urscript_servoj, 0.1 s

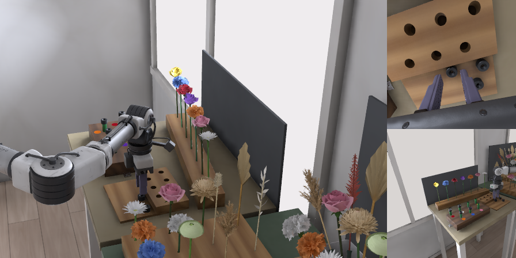R joints 44 86 -91 105 86 -90 51, 727 77 52, 0 1 -100, 18 -98 -1, 32. Torso joints 664. Camera 679 -1294 927, 13 88 -45, 99 -14 1
servoj([0.7649, 1.4925, -1.5847, 1.8319, 1.4985, -1.5734, 0.8816])
rq_move(181)
set_torso([0.664])

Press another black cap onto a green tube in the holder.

servoj([0.7657, 1.4918, -1.5863, 1.8322, 1.4958, -1.5720, 0.8768])
